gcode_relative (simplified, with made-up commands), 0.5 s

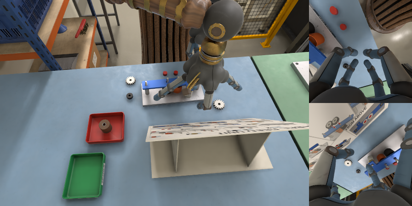R 661 -98 126, 0 -1 -100, -99 10 0, 61, tips 0 -40 179, 146 0 158, 0 40 179, -146 0 157. L 444 4 82, 1 -1 -100, -99 -15 0, 29, tips 0 25 178, 24 0 178, 0 -24 178, -29 0 178. Base. Camera 962 -308 630, -52 9 -85, 22 97 -3

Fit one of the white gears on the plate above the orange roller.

T1 G91 G1 X-4.5 Y105.3 Z-70.2 A-0.1 B0.1 C8.5 S61.1
T2 G91 G1 X-1.9 Y3.8 Z-2.7 A0.1 B0.2 C-0.4 S31.6
T2 M100 (ring) 1.1 0.0 -0.2
